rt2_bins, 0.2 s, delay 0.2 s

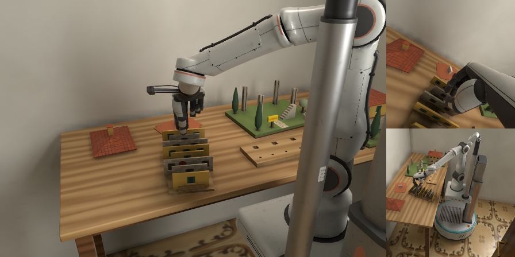R 489 244 114, 8 -2 -100, 97 -24 8, 10, tips 21 51 177, 34 82 178, 9 82 178, -14 57 94, -30 56 85. Base. Camera -460 531 621, 84 -29 -46, -34 -94 -3

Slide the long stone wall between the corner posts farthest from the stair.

0 124 130 115 128 128 128 237 128 128 128 128 128 128 128 128 128 128 128 128 128 128 128 128 128 128
